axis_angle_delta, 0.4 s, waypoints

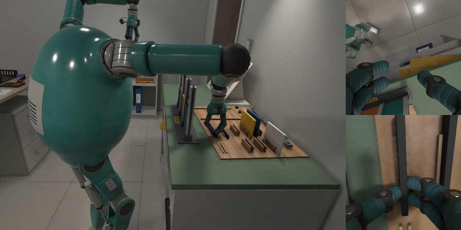R 409 -358 35, 5 -3 -100, 81 -58 5, 2, tips 0 -9 144, 12 10 146, -12 10 147. L 379 268 359, 0 1 -100, 89 45 0, 35, tips 0 27 145, 12 -26 147, -12 -26 147. Base. Camera -353 -835 482, 65 65 -40, 72 -69 6

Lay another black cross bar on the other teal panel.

right position: 1.1 1.8 6.9; rotation: 0.68 -0.10 -0.73 0.7; gripper: 0.0; thumb: 0.0 2.8 -1.8; index: 0.0 -2.5 -1.3; middle: 0.0 -2.6 -1.4
left position: 0.0 0.0 0.0; gripper: 3.6; thumb: 0.0 0.0 0.0; index: 0.0 -0.1 0.0; middle: 0.0 0.0 0.0
base: 0.0 0.0 0.0
